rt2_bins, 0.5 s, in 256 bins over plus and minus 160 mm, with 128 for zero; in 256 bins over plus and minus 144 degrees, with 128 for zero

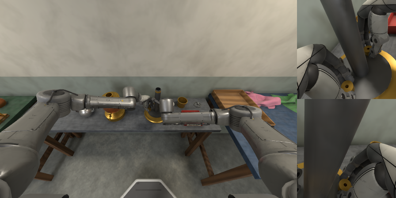R 637 -116 54, 17 20 -97, 77 -64 0, 17, tips 16 35 134, 25 68 135, 7 67 135, -11 63 132. L 637 -7 55, -18 -20 -96, -76 65 1, 16, tips 16 -35 133, 25 -66 135, 7 -69 136, -11 -61 131. Base. Head 0 46. Camera 138 0 684, 69 0 -72, 0 -100 0

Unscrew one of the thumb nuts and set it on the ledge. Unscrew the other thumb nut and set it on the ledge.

0 127 127 127 128 128 174 251 129 130 127 128 128 127 128 128 128 128 128 128 127 125 128 128 128 175 252 128 129 128 128 128 128 127 129 127 128 128 128 128 128 128 128 128
